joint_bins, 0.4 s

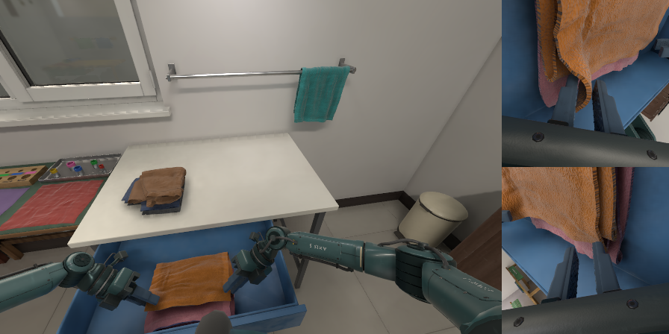R joints 41 28 -78 80 -81 51 19, 370 6 712, -23 70 -68, 8 -68 -73, 18. L joints 53 54 -96 77 134 -56 -17, 369 225 711, -21 -70 -68, -5 -68 73, 18. Torso joints 395. Base. Camera 115 -13 1337, 79 -12 -60, -15 -99 0

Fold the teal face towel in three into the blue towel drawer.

126 145 129 148 129 128 131 41 128 144 130 140 127 125 126 42 128 128 128 128
